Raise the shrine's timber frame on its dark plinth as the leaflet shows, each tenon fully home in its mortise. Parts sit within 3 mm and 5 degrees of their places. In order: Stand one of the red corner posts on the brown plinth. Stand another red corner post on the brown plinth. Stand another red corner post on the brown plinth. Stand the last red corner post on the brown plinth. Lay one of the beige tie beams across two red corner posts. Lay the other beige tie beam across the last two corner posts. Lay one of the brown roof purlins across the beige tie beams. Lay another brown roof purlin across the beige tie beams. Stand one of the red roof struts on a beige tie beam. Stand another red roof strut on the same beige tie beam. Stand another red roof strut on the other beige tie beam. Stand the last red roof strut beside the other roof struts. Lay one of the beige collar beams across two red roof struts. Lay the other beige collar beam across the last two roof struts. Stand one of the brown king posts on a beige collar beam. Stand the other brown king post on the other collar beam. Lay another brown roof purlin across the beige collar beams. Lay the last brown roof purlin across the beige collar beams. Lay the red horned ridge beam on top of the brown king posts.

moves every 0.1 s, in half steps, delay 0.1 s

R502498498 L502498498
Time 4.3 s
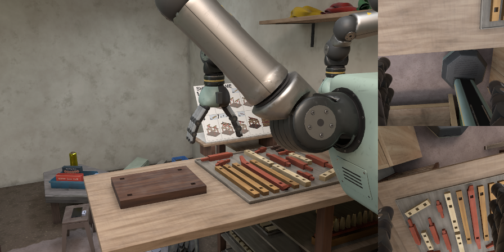C514 R617567534500600501402500478126t500425645i523574647m500574647r477574647e685482506 L517568502500600501598499522126t500576645i523426647m500426647r477426647e496478429

B501500503
B505500510
B510500521
B516500531
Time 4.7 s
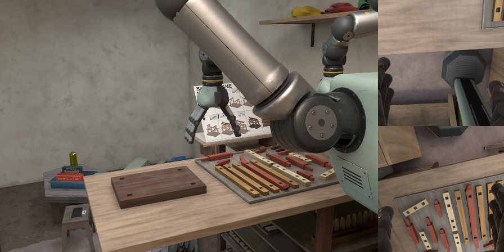C514 R612567536499600501403500475126t500425645i523574647m500574647r477574647e682482510 L514567500500600501597500525126t500576645i523426647m500426647r477426647e495478427

B521500540
B525500549
B528501558
B531501564
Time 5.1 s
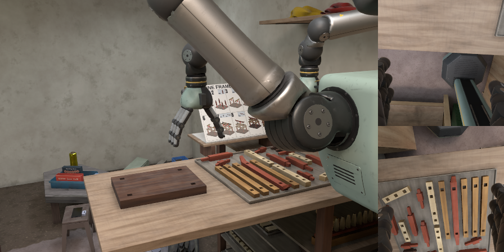C514 R592567545500600500408500461126t500425645i523574647m500574647r477574647e664482529 L499568495500600501592500539126t500576645i523426647m500426647r477426647e491478420

R501498496 L501498496 B534501570
B536502574
B538502577
B539502579
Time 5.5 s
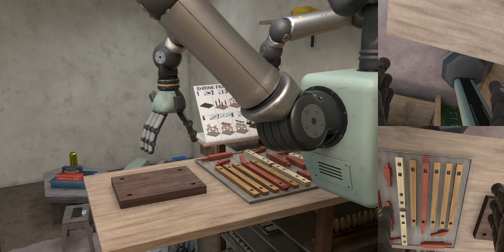C514 R559567551499600500419500441126t500425645i523574647m500574647r477574647e632482551 L479567481500600501581499558126t500576645i523426647m500426647r477426647e488478406

B539501578
B538501577
B536502574
B535502571
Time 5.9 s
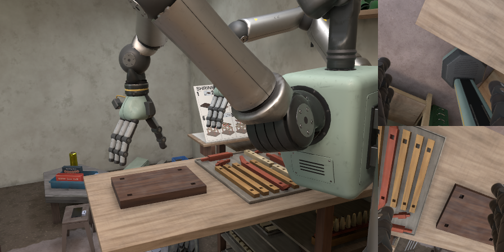C514 R523568550500600500435500424126t500425645i523574647m500574647r477574647e595482567 L462568464500600501565499576126t500576645i523426647m500426647r477426647e489478392

B532501565
B529501559
B525501552
B521500542
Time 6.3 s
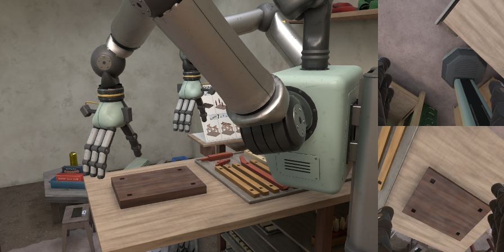C514 R495567542500600500450500413126t500425645i523574647m500574647r477574647e563482573 L452568446500600501550499586126t500576645i523426647m500426647r477426647e491478381

B516500532
B511500523
B506500513
hold
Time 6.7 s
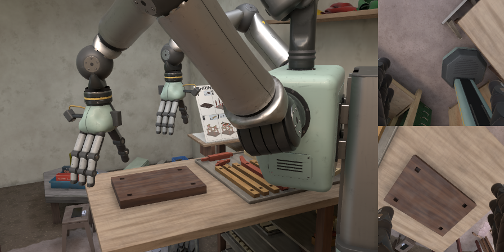C514 R485567538500600500457500410126t500425645i523574647m500574647r477574647e550482574 L448568439500600501544499590126t500576645i523426647m500426647r477426647e493478377

hold
hold
hold
hold
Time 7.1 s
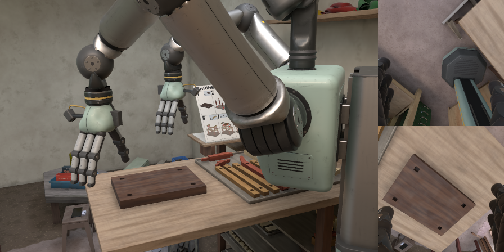C514 R485567538499600500456500410126t500425645i523574647m500574647r477574647e550482574 L449567439500600501544499590126t500576645i523426647m500426647r477426647e492478378

hold
hold
hold
hold
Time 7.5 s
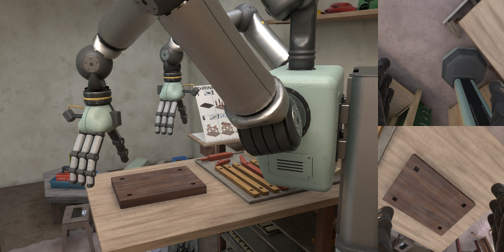C514 R485567538500600500457500410126t500425645i523574647m500574647r477574647e550482574 L449568439500600501544499590126t500576645i523426647m500426647r477426647e492478378

R502494502 L502494502
R502484502e496486499 L502484502e497486505
R502474500e496474499 L502472500e496472503
R504464499e496464499 L504464499e496462503
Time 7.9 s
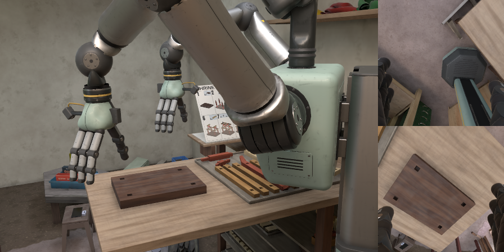C514 R485564538499600500456500410126t500425645i523574647m500574647r477574647e550479574 L448564439500600501544499590126t500576645i523426647m500426647r477426647e493475378

R504456499e498460498 L504456499e499458504
R504446501e499456496 L504446501e501454506
R504448501e499458496 L504448501e501456506
R502458502e498460498 L502456502e497460505
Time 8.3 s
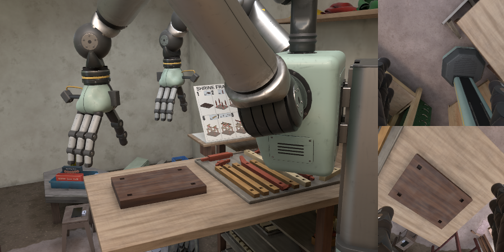C514 R485553538499600500457500410126t500425645i523574647m500574647r477574647e551469573 L449554439500600501544499590126t500576645i523426647m500426647r477426647e493465378

R502462500e496462499 L502460500e495460505
R502460500e496462499 L502460500e497460505
R502460500e496462499 L502460500e497460505
R504460501e496462499 L504460499e497460505
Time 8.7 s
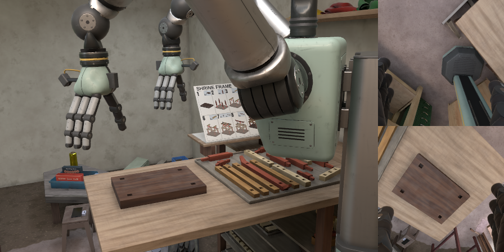C514 R485546538500600500457500410126t500425645i523574647m500574647r477574647e551463573 L448546439500600501544499590126t500576645i523426647m500426647r477426647e493459378

R504458501e498460498 L504456501e497460505
R504458501e496462499 L504458501e497460505
R502460500e496462499 L504460501e497460505
R502462500e496462499 L502460500e494460503
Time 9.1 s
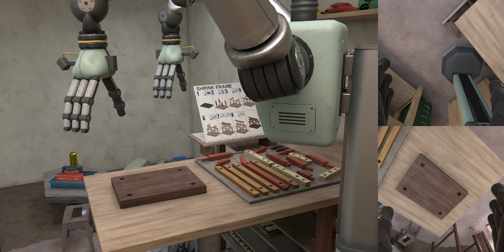C514 R485536538499600500457500410126t500425645i523574647m500574647r477574647e551452573 L449536439500600501544499590126t500576645i523426647m500426647r477426647e493448378

R502458502e496460499 L502456500e497458505
R504458501e496462501 L504458499e497460505
R504458499e498460498 L504458501e497460505
R504460499e496462499 L504460501e495460505
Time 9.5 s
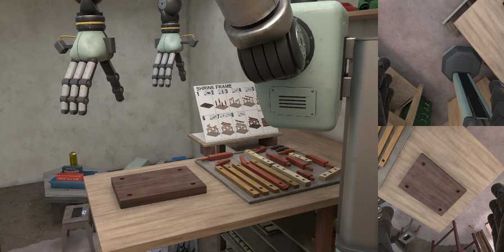C514 R485527538500600500456500410126t500425645i523574647m500574647r477574647e551443573 L449527439500600501544499590126t500576645i523426647m500426647r477426647e493439378

R504458501e496460499 L502458502e497458505
R502458502e498460498 L502458500e497458505
R502464502e496462499 L504464499e494462503
R504474499e492468502 L504472501e490468502
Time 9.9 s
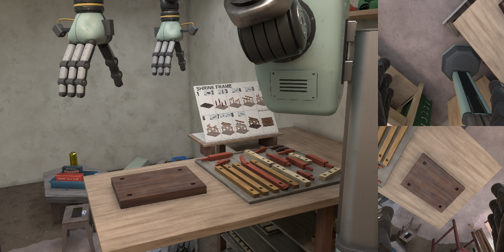C514 R485519538499600500456500410126t500425645i523574647m500574647r477574647e551434573 L448519439500600501544499590126t500576645i523426647m500426647r477426647e493430378

R504486499e494482501 L504484501e493480503
hold
hold
hold
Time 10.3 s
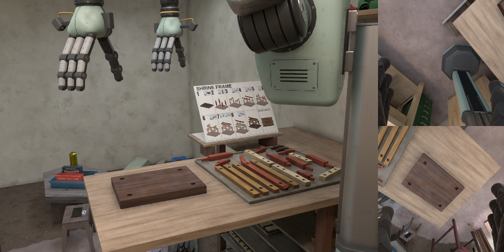C514 R485517538500600500457500410126t500425645i523574647m500574647r477574647e550432574 L449517439500600501544499590126t500576645i523426647m500426647r477426647e492428378

hold
hold
R516512519500494500500t500503500i500497500m500497500r500497500
R528526537500488500500t500506500i500494500m500494500r500494500
R537536554498482500500t500509500i500491500m500491500r500491500
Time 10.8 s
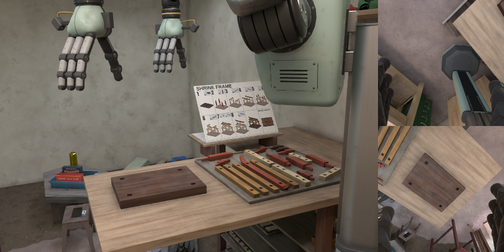C514 R487520541500600500461500408124t500428645i523570647m500570647r477570647e552433577 L448517439500600501544499590126t500576645i523426647m500426647r477426647e493428378

R545544563498476500500t500510500i500490500m500490500r500490500
R552552567498470500500t500509500i500490500m500490500r500490500
R556556569498466498500t500508499i500490499m500490499r500490499e546528546
R555552565498466498500t500506499i500489499m500489499r500489499e546526540
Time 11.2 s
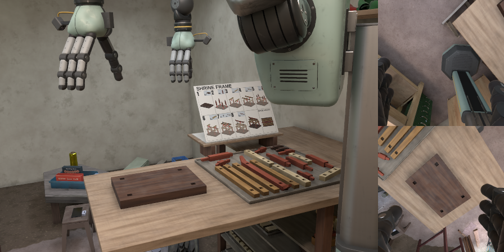C514 R498531556500600498482498402100t500439646i523557647m500557647r477557647e562440588 L449517440500600501544499590126t500576645i523426647m500426647r477426647e493428378

R552548559500464500500t500506500i500489500m500489500r500489500
R551548555500464500500t500507500i500489500m500489500r500489500
R551546553498464500500t500508499i500489500m500489500r500489500
R550544549498464500500t500509500i500489500m500489500r500489500e544546536
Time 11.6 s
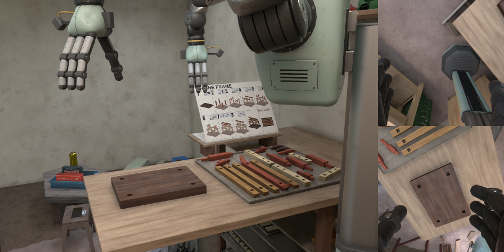C514 R508542569501600497509497400080t500446645i523544646m500544646r477544646e573447597 L449517439500600501544499590126t500576645i523426647m500426647r477426647e492428378

R550544547498464500500t500510500i500489500m500489500r500489500e541550533
R548542546498462500500t500510500i500489500m500489500r500489500 L502498500
R547540544498462500500t500510500i500488500m500488500r500488500
R549540542498464500500t500510500i500490500m500490500r500490500e543548522
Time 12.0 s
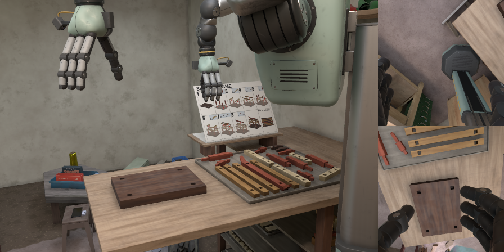C514 R518552579501600495537495407056t500457645i523530647m500530647r477530647e584457603 L449517440500600501544499590126t500576645i523426647m500426647r477426647e493428378

R548540540498464500500t500510500i500495500m500495500r500495500e541554521
R548540540498464500500t500511500i500497500m500497500r500497500
R548538538498464500500t500512500
R550538535498462500500t500503499i500497500m500497500r500497500e545548510
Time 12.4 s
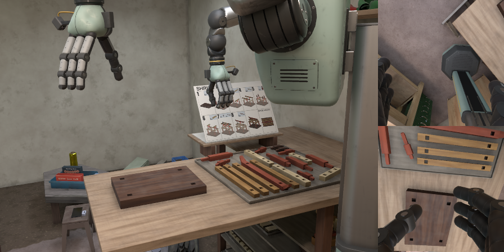C514 R529562588502600493561493421038t500468645i523525646m500525646r477525646e595468607 L449517440500600501544499590126t500576645i523426647m500426647r477426647e492428378

R550538535498462502500t500509498i500494499m500494499r500494499e548552507
R550540535498464502500t500503500i500500501m500500501r500500501e545550503
R549540533498464502500t500503500i500501500m500501500r500501500e543548500
R549540533498462500500i500503500m500503500r500503500e545550500
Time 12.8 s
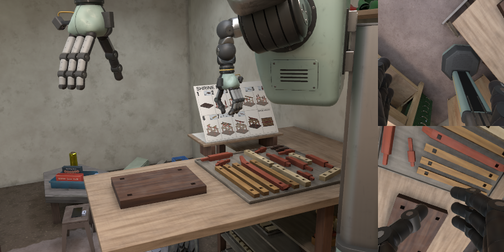C514 R539571596503600492581493441031t500473645i523522647m500522647r477522647e606479608 L449517440500600501544499590126t500576645i523426647m500426647r477426647e492428378

R551540533496462501500e542550496
R551540533496464503500i500501500m500501500r500501500e543544492
R551540533498464502500e543532492
R555540532498464502500
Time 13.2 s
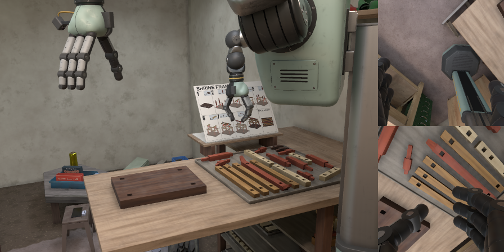C514 R550580604504599491594493466032t500474645i523524646m500524646r477524646e616489606 L449517440500600501544499590126t500576645i523426647m500426647r477426647e492428378

R557542532496462503500
R559544531496462503500
R559546533496464503500e531510490
R563548533496464503500e526500489 Le494496503
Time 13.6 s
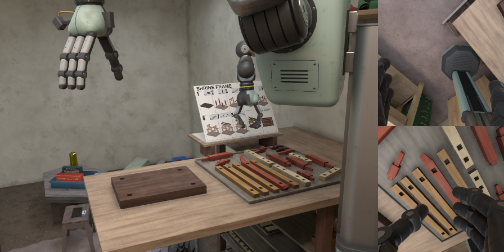C514 R562590612504599489600495494032t500474645i523524646m500524646r477524646e625494603 L449517440500600501544499590126t500576645i523426647m500426647r477426647e492427378

R565550532498464502500
R574554535499462504500
R577554538497464505500
R575554532496468503500
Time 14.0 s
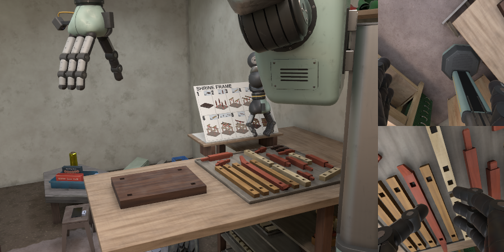C514 R578603620505599488598498521032t500474645i523524646m500524646r477524646e630495600 L449517440500600501544499590126t500576645i523426647m500426647r477426647e492427378

R570552527498472502500
R560546525498478502500
R550538519498484502500
R535530512
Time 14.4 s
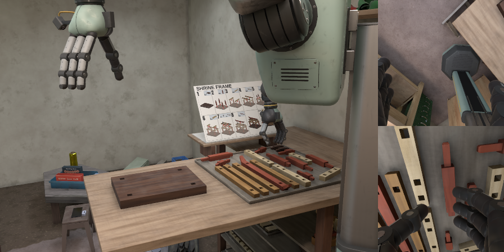C514 R591613626506599486592500538032t500474645i523524646m500524646r477524646e631495600 L449517440500600501544500590126t500576645i523426647m500426647r477426647e492427378

R525524505502498500500
R515512501e493494505
hold
hold
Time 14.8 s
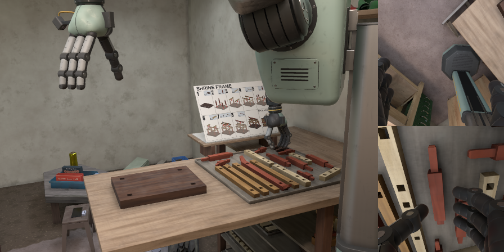C514 R594617627506599487592500539032t500474645i523524646m500524646r477524646e630494600 L449517440500600501544500590126t500576645i523426647m500426647r477426647e492427378

hold
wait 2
R501496496
hold
hold
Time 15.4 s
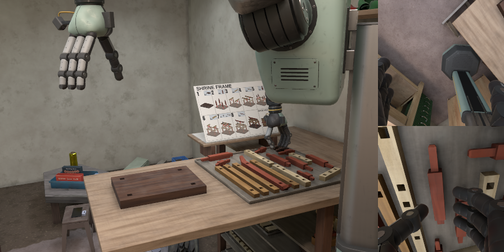C514 R594617627506599487592500539032t500474645i523524646m500524646r477524646e630494600 L449517440500600501544500590126t500576645i523426647m500426647r477426647e492427378

hold
R493510497500500502500
R487526498
R492536500500498502500
R496538499
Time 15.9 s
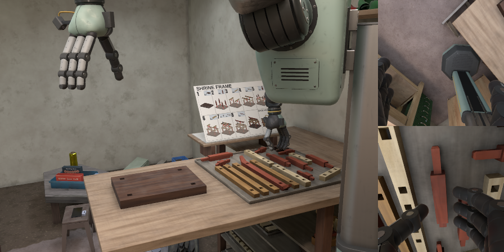C514 R593621627505599487592500539032t500474645i523524646m500524646r477524646e625495603 L449517440500600501544500590126t500576645i523426647m500426647r477426647e492427378

R499534496500500502500
R499528496e479512508
R502520498e485512505
R502512498e488510502
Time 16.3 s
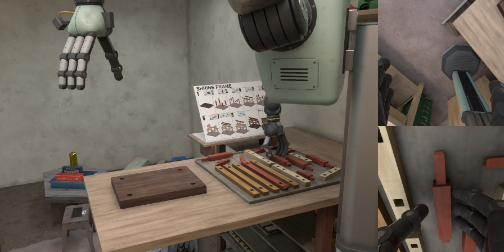C514 R592629627504599487592501539032t500474645i523524646m500524646r477524646e621497604 L449517440500600501544500590126t500576645i523426647m500426647r477426647e492428378

R502506498500500500500e492506502
hold
hold
R500496498t500501500i500499500m500499500r500499500
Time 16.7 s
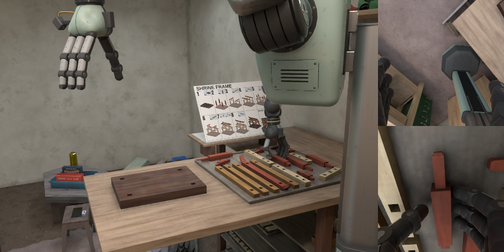C514 R592630627504599487592501539032t500474645i523524646m500524646r477524646e620498605 L449517440500600501544500590126t500576645i523426647m500426647r477426647e492428378

Rt500504500i500495500m500495500r500495500
Rt500508500
Rt500506500i500495500m500495500r500495500
Ri500495500m500495500r500495500
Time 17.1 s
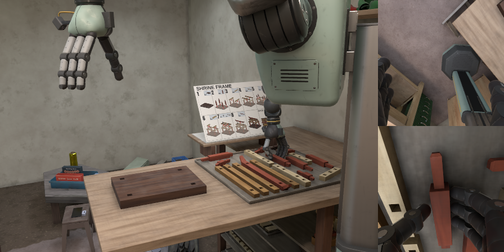C514 R592630627504599487592501539022t500479645i523519646m500520646r477520647e620498605 L449517440500600501544500590126t500576645i523426647m500426647r477426647e492428378

Rt500499500i500495500m500495500r500495500
Rt500504498i500499499m500499499r500498499
Rt500514495i500496498m500496498r500495498
Rt500522491i500492497m500492497r500492497
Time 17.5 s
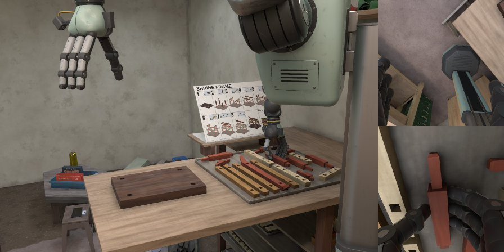C514 R592630627504599487592501539020t500480644i523518646m500518646r477518646e620498605 L449517440500600501544500590126t500576645i523426647m500426647r477426647e492428378

Rt500522491i500490496m500490496r500490496
Ri500489496m500489496r500489496
Rt500519492
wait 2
R499482496
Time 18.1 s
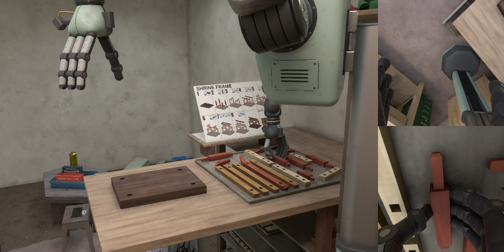C514 R592630627504599487592501539018t500482644i523518646m500518646r477518646e620498605 L449517440500600501544500590126t500576645i523426647m500426647r477426647e492428378

R495466495
R486458492500506502500
R478456490498514502500
R462456485498526502500
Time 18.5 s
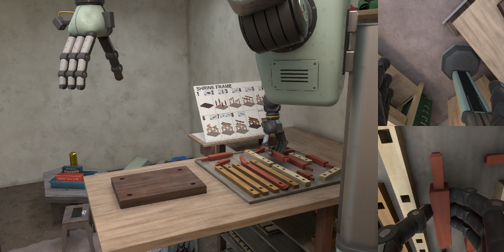C514 R589622626502599487594502535018t500482644i523518646m500518646r477518646e625495603 L449517440500600501544500590126t500576645i523426647m500426647r477426647e492428378

R450458481497534505500
R439460477495542507500
R432462474493550505500
R423464472491558506500
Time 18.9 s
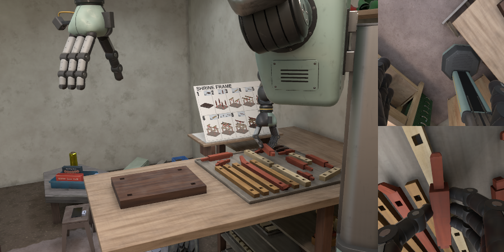C514 R576613622494598484600507504018t500482644i523518646m500518646r477518646e627494602 L449517440500600501544500590126t500576645i523426647m500426647r477426647e492428378

R421468470489562506500
R423472470485564507500
R423476472483566507500
R428480475481566506500t500518493
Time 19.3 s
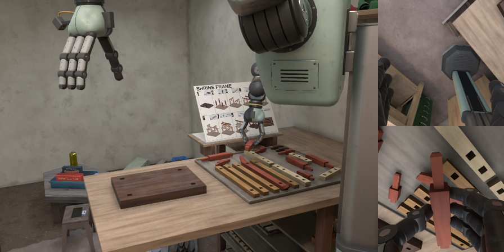C514 R558607616480596479589509455018t500482644i523518646m500518646r477518646e626494602 L449517440500600501544500590126t500576645i523426647m500426647r477426647e492428378

R432482474479564506500
R434484474478562504500
R434484476474564503500
R436486476472562503500
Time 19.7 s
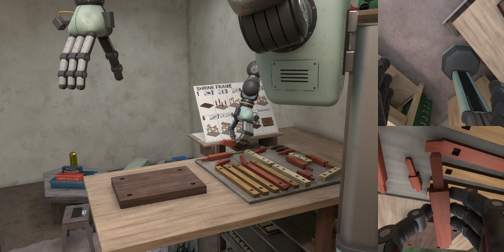C514 R543604611466591475557499418018t500482644i523518646m500518646r477518646e623494603 L449517440500600501544500590126t500576645i523426647m500426647r477426647e492428378

R438488475470560504500
R438488475468560502500
R439488477466560502500
R441488479464558501500
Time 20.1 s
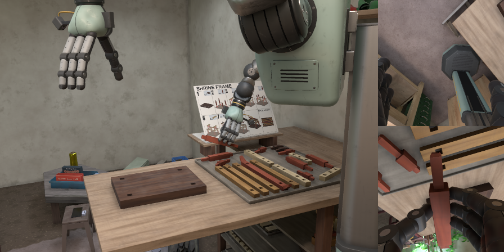C514 R528601606453584472516477404018t500482644i523518646m500518646r477518646e620495605 L449517440500600501544500590126t500576645i523426647m500426647r477426647e492428378

R441490477462556501500
R441490477462554501500
R443490476459552500500e470506512
R441490477455552498500
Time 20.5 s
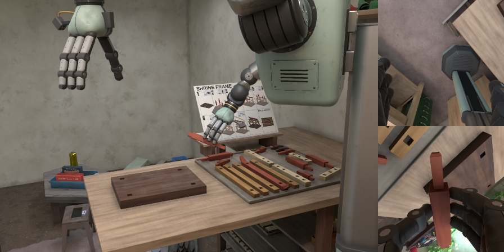C514 R515599601441575469478449417018t500482644i523518646m500518646r477518646e615497606 L449517440500600501544500590126t500576645i523426647m500426647r477426647e492428378

R439490479453552499500
R441494477451548499500
R440492475451546499500
R440492475449544500500
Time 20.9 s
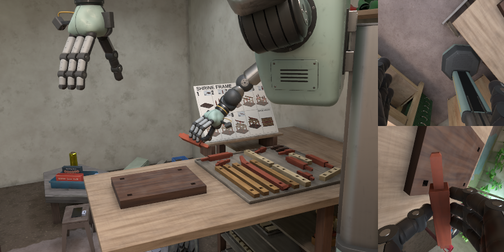C514 R501597597430564467453425454018t500482644i523518646m500518646r477518646e608500608 L449517440500600501544500590126t500576645i523426647m500426647r477426647e492428378

R441492477449542498500
R436492476447540498500
R434492474445540498500
R436494474442538497500e453532499
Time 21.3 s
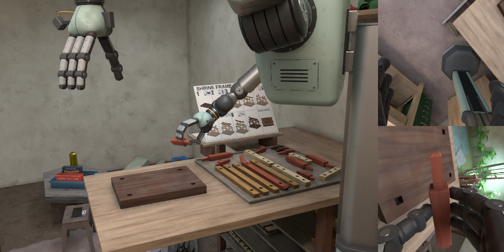C514 R486596592421551466444417504018t500482644i523518646m500518646r477518646e600506608 L449517440500600501544500590126t500576645i523426647m500426647r477426647e492428378

R434492476442536497500
R432492472440532497500
R430494473440530497500
R425494472438528498500
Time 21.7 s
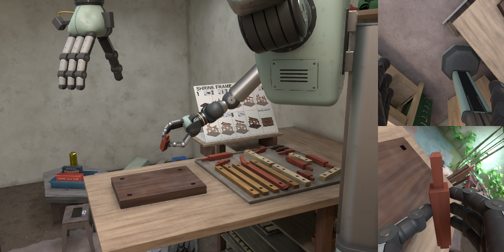C514 R470594586414538466449432552018t500482644i523518646m500518646r477518646e589515607 L449517440500600501544500590126t500576645i523426647m500426647r477426647e492428378

R423496470438526498500
R419496469438524498500
R416496467440520497500e437558467
R421498468445516498500e436554463
